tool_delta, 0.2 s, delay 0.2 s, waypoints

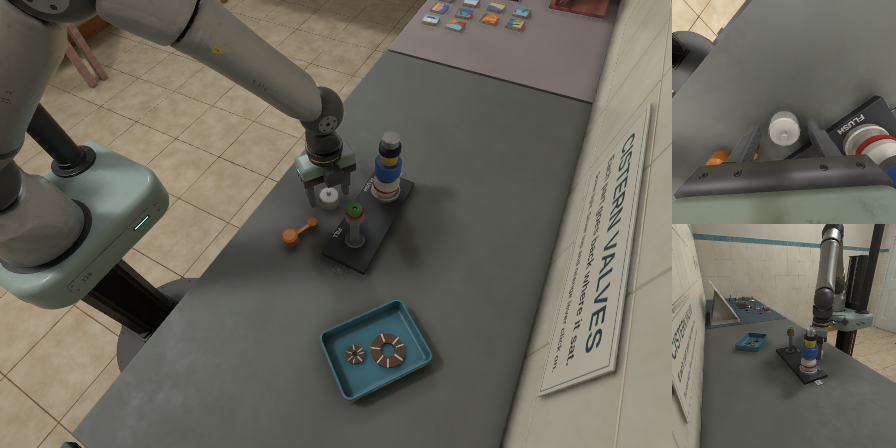R -43 618 486, 0 100 0, 91 0 41, 67. Camera 646, -4 83 55, 100 4 0

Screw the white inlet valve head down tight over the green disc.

R500500510500500501500
